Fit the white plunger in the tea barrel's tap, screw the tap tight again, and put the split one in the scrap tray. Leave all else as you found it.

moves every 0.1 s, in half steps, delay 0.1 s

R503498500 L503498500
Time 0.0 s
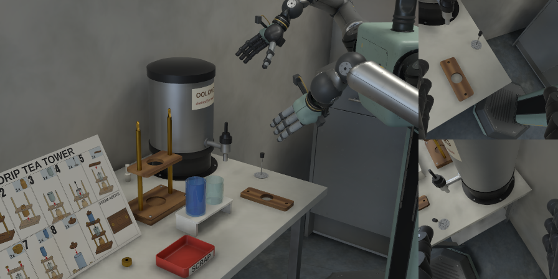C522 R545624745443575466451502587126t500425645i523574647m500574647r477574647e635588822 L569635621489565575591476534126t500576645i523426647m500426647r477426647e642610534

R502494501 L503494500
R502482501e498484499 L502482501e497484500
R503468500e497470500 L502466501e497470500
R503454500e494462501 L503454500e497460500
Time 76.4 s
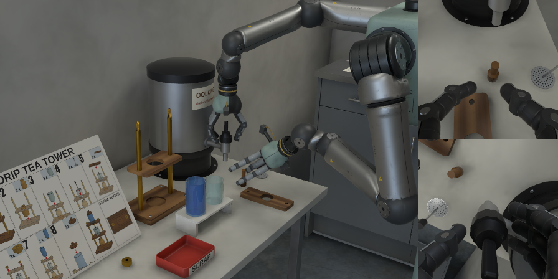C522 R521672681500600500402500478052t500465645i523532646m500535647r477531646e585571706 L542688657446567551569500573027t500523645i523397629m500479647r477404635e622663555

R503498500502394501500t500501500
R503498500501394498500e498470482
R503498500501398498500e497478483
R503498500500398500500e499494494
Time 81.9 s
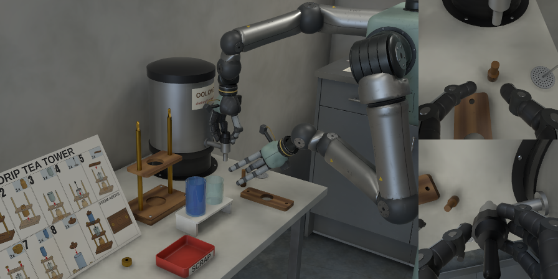C522 R521673680500600500430500572040t500473645i523519646m500531647r477517645e585579708 L542688657446567551569500573027t500523645i523397629m500479647r477404635e622663555

R499498504500492500500t500498500i500504500m500503500r500504500
R500498503502456501500t500494500i500510501m500506500r500510501
R502498501502416501500t500493500i500511501r500512501
R501496498500398500500t500493500i500509501m500503500r500510501
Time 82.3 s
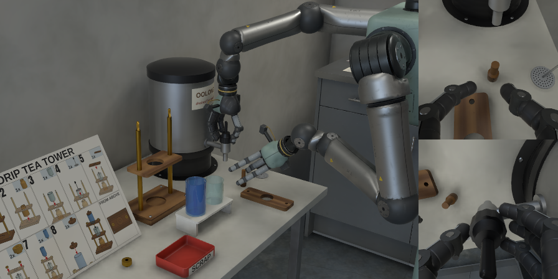C522 R521673681500600500416500554047t500469645i523525646m500534647r477524646e585577707 L542688657446567551569500573027t500523645i523397629m500479647r477404635e622663555

R504496498500396500500t500497500m500500499r500506501
R504498498502396501500i500503500m500498499e499474492
R503498500502396501500t500501500m500497500r500502500
R503498500501396498500
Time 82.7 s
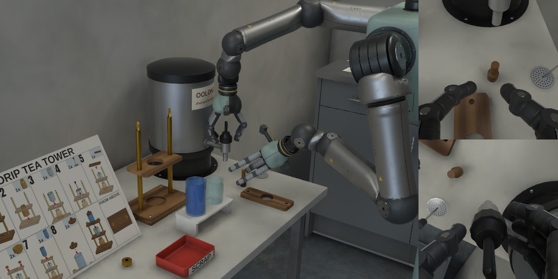C522 R521673681500600500402500478052t500465645i523532647m500535646r477531647e585571706 L542688657446567551569500573027t500523645i523397629m500479647r477404635e622663555

R503498500501396498500e497472483
R501498498500396500500m500499500
R503496500500398500500
R504498498500398500500e499490492
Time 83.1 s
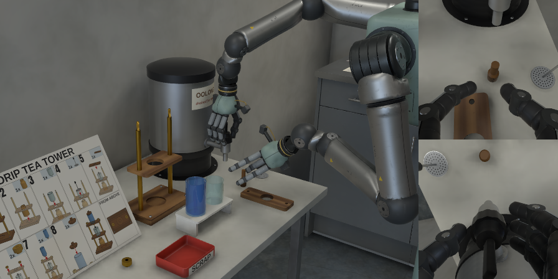C522 R521673680500600500447500415050t500466645i523532647m500533647r477532646e585565703 L542688657446567551569500573027t500523645i523397629m500479647r477404635e622663555

R504498498502396501500e500500500
R503498500502396501500e498504499
R502498501501396498500e498508499
R503500500501396498500e498508499
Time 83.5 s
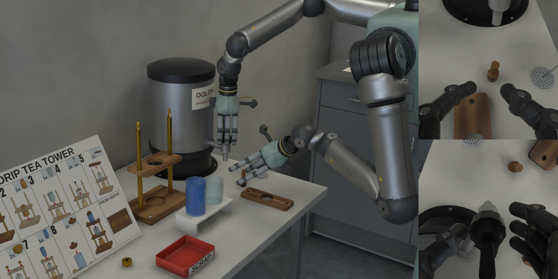C522 R521672680500600500523500403049t500466645i523532647m500533647r477532646e585565703 L542688657446567551569500573027t500523645i523397629m500479647r477404635e622663555

R503500500502398501500
R503498500502396501500e500496497
R503496500500396500500e498504499
R503498500500396500500e498506499
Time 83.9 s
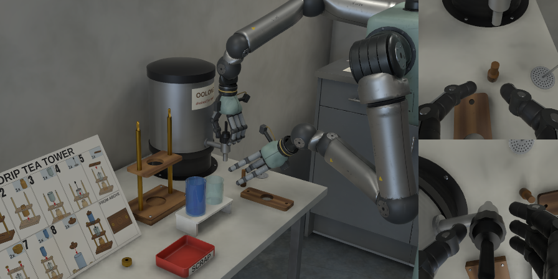C522 R521672680500600500585500447049t500466645i523532647m500533647r477532646e585565703 L542688657446567551569500573027t500523645i523397629m500479647r477404635e622663555

R503498500502402501500
R503498500502438501500e497498493
hold
hold
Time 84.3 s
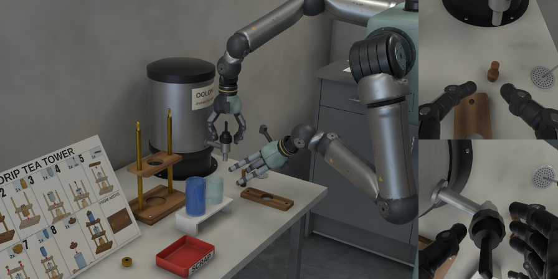C522 R521672680500600500600500500049t500466645i523532647m500533647r477532646e585564702 L542688657446567551569500573027t500523645i523397629m500479647r477404635e622663555

hold
R502498501t500502500i500498500m500498500r500498500
R500498500500500500500t500505500i500495500m500494500r500495500
R500498500t500508500i500491500m500491500r500492500
R500498500t500510500i500495500m500495500r500494500e497512498
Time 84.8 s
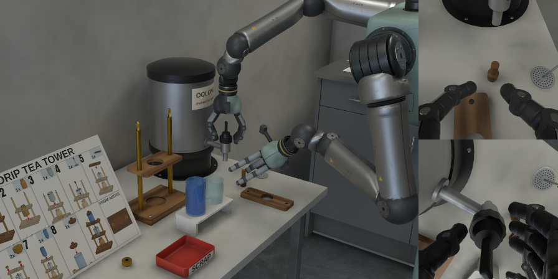C522 R520672680500600500600500501044t500468645i523530647m500530647r477530646e585564702 L542688657446567551569500573027t500523645i523397629m500479647r477404635e622663555

R500498500t500505500i500495500m500498500r500495500e497516500
R497498500500504500500t500499500i500496500m500500499r500495500e499512502
R500500500500524500500t500504499i500498500m500494499r500498500e497516500
R502500501500548500500t500513496i500494498m500489497r500495498
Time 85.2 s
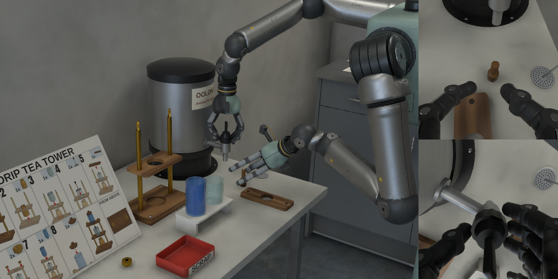C522 R520672680500600500600500498040t500472645i523523647m500530647r477523646e585567703 L542688657446567551569500573027t500523645i523397629m500479647r477404635e622663555

R502500504499576502500t500522492i500491497m500485496r500492497
R504500505499598502500t500522492i500491497m500484496r500492497
R505498504500608500500t500521492i500493498m500482495r500493498e500524507
R506498502498610499500m500480496
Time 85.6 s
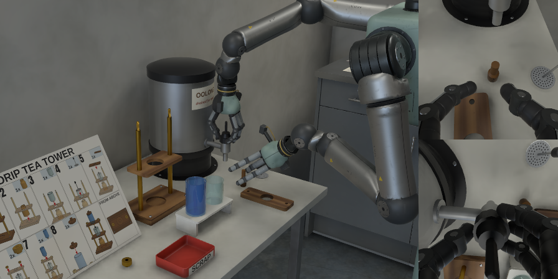C522 R520673681500600500580500441036t500476644i523518645m500530647r477518644e585572705 L542688657446567551569500573027t500523645i523397629m500479647r477404635e622663555

R507498500499610502500t500519493m500480495r500495499
R509498501499610502500i500496499e504510508
R507498500500610500500t500518493m500481495e500498497
R507498500500610500500t500518494e500494497
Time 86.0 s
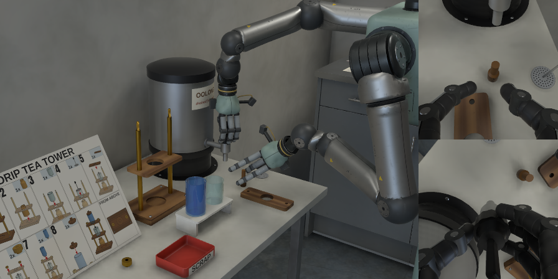C522 R520673681500600500510500401036t500477644i523517645m500530647r477518645e585575707 L542688657446567551569500573027t500523645i523397629m500479647r477404635e622664555

R507498500499610502500t500517494r500496499
R507498500499610502500i500497499e502504501
R506500499498610499500t500516494m500482495e498494496
R507500497500610500500e497496493
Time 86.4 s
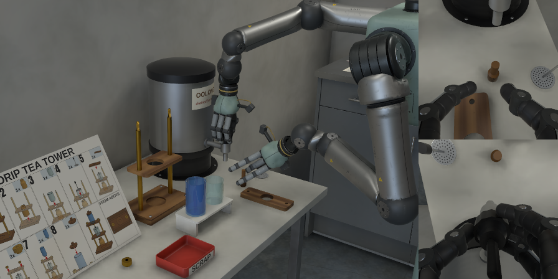C522 R521673681500600500434500425036t500477644i523518645m500530647r477518645e586575708 L542688657446567551569500573027t500523645i523397629m500479647r477404635e622664555

R505498496500610500500e498504499
R504500498497610500500e500504500
R504500498499608502500
R502498497500610500500e497514498
